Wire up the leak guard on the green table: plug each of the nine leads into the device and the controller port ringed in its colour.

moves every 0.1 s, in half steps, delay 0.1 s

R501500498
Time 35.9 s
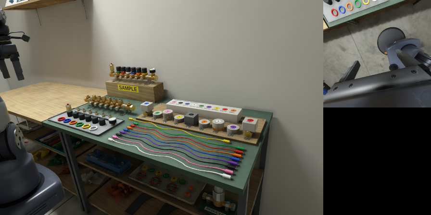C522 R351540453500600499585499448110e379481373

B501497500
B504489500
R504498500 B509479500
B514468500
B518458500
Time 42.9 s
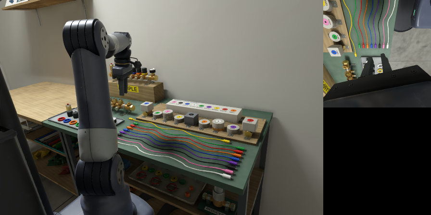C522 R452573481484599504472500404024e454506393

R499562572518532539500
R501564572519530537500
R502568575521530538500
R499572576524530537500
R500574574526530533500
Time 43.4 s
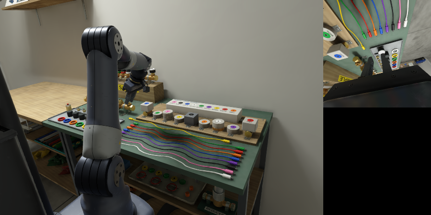C522 R452591501455585528446500416024e460510405

R501576568527530532500
R502576562527528527500
R501564546523522521500
R502552530517516515500
R501540516512510508500
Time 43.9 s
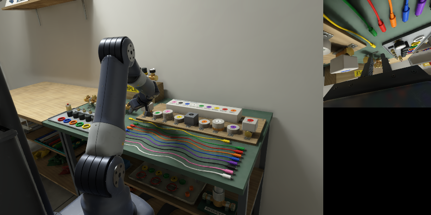C522 R452610517447563556427500432024e466518420

R501530507505506503500
R499516502
R498508499
hold
hold
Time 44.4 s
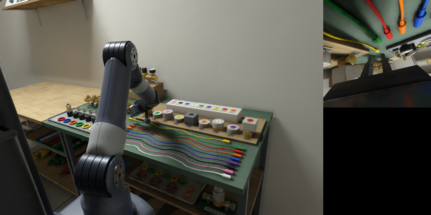C522 R453616519448560560424500434024e467522425

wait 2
R488506514
R476516530
R471528535
R476532526
R486528515
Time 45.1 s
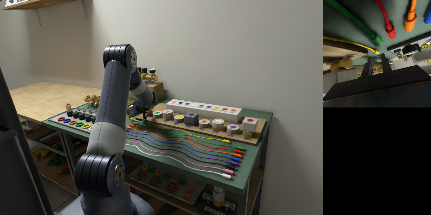C522 R448620524448560560425500434024e466526429

R493516505
R500506500
R501500498
hold
hold
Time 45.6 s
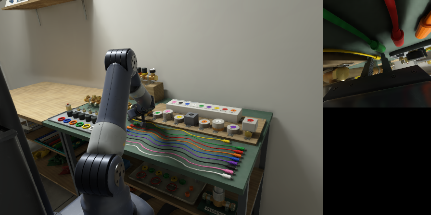C522 R446625527448560560425500434024e465529433

R501498498500500500476
hold
hold
hold
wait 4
R502488496
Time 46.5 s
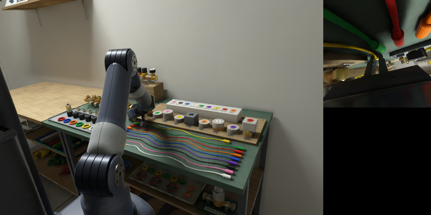C522 R446625527448560560425500434012e465529433

R503468495
R510450489497496496500
R518442482491490491500
R532442476483482485500
R548448468478474477500
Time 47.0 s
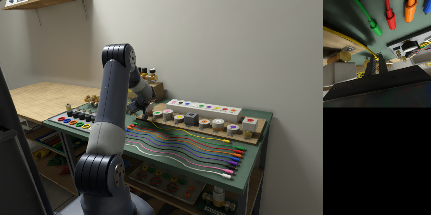C522 R449614524448565555428500431012e465524428

R560460461474470471500
R568468459474470467500
R573476459474468462500
R574482461477468461500
R573486463479466462500
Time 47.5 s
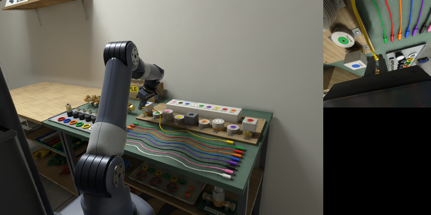C522 R466605515459588524450501413012e468522424

R574486466482466461500
R572490469483466458500
R568492472488466458500
R566494475490466459500
R567494478492466458500
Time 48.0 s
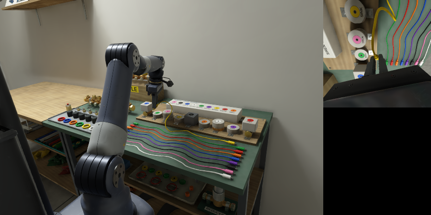C522 R486602507491600502479501402012e468524426

R565494484495468457500
R564494485498468456500
R560498488500466455500
R558500492503466454500
R554504496506468458500
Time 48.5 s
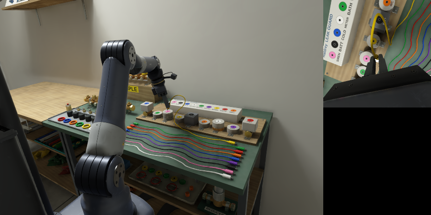C522 R503601504531595503510500401012e466521423

R552510500508468457500
R543520504509472464500
R530532507508480475500
R521534506505488485500
R510526503
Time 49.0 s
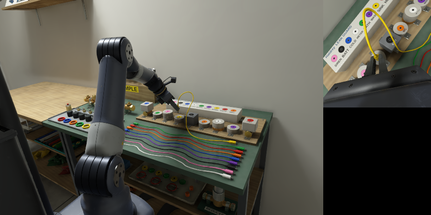C522 R514607505556581520534500406011e464519420

R503516499
R501506498
R501502498
hold
hold
